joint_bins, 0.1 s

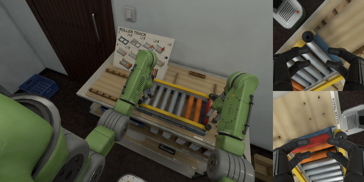R joints 0 8 55 50 120 147 -42, 570 -194 1007, 1 0 -100, -95 30 -1, 39, tips 19 -27 130, 18 27 131, -18 27 130, -18 -27 131. L joints -2 4 56 54 117 151 -14, 553 183 1005, 0 -1 -100, 68 74 0, 39, tips 18 28 130, 18 -27 131, -18 -27 130, -18 27 130. Torso joints 799. Base. Head 24 52. Camera 104 31 1639, 56 25 -79, 41 -91 0

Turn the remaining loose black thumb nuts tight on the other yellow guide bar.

127 122 138 123 129 125 96 79 128 128 128 128 128 128 128 128 128 128 128 128 128 129 123 135 121 137 159 78 128 128 128 128 128 128 128 128 128 128 128 128 128 128 128 128 128 128
